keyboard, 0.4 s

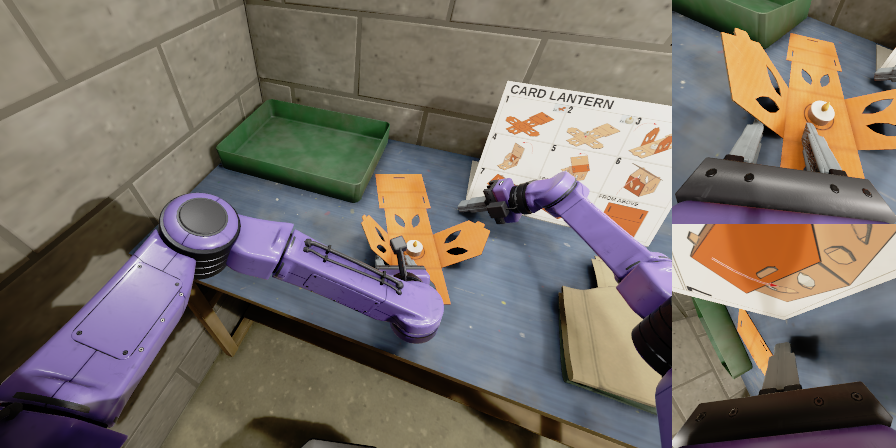R 332 569 559, -60 64 47, 50 77 -40, 0. L 126 573 387, 1 57 82, 100 -1 -1, 53. Base. Camera 593, 0 75 66, 100 0 0

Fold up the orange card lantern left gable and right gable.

L> d1 x53
